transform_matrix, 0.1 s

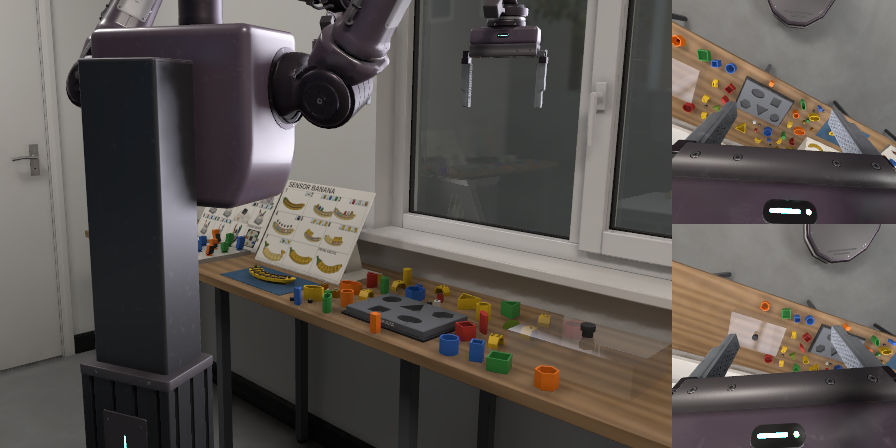R 308 -441 549, 0 0 -100, 0 100 0, 110. L 437 -83 550, 0 0 -100, 0 100 0, 110. Base. Camera -874 -641 556, 90 39 -19, 40 -92 1
right matrix: -1.000 -0.001 -0.003 0.308 -0.001 1.000 0.002 -0.441 0.003 0.002 -1.000 0.549; gripper: 0.110
left matrix: -1.000 0.000 -0.003 0.437 0.000 1.000 0.002 -0.083 0.003 0.002 -1.000 0.550; gripper: 0.110
base: 0.000 0.000 0.000

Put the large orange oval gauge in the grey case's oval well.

right matrix: -1.000 -0.001 -0.001 0.307 -0.001 1.000 0.001 -0.441 0.001 0.001 -1.000 0.549
left matrix: -1.000 0.000 -0.002 0.436 0.000 1.000 0.001 -0.083 0.002 0.001 -1.000 0.550
base: 0.047 0.005 -0.044
